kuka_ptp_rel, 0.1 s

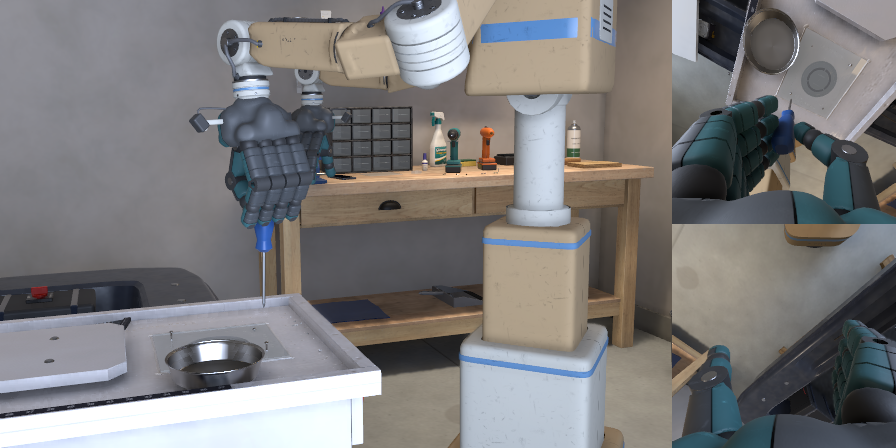R joints 51 12 46 14 -95 -84, 662 -241 236, 0 0 -100, 0 100 0, 156, tips 0 -96 181, 43 93 184, 14 93 184, -14 93 184, -43 93 184. L joints -4 56 107 57 -100 173, 343 494 248, -8 0 -100, 94 -34 -7, 19, tips 0 27 179, 43 -19 184, 14 -18 184, -14 -19 184, -43 -18 184. Torso joints 736. Camera -326 1503 415, 46 -87 -16, -88 -47 -2

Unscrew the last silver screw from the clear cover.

R: PTP_REL {A1 0.04, A2 0.01, A3 -0.10, A4 0.01, A5 0.05, A6 -0.01}
L: PTP_REL {A1 0.54, A2 -1.51, A3 -0.34, A4 -1.94, A5 -0.73, A6 -7.68}
L: GRIP(4.5)
